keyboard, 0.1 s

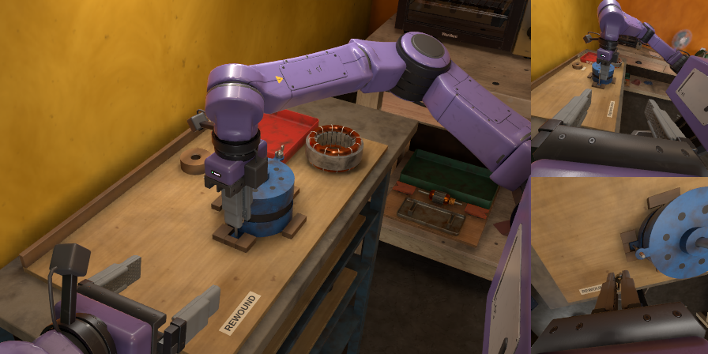R -35 571 693, 0 100 1, 56 -1 83, 12. L -98 461 435, 44 28 85, 89 -3 -45, 94. Camera 682, 1 58 81, 100 -2 0

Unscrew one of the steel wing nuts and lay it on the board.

R> d1 f8 s8 e4 x12
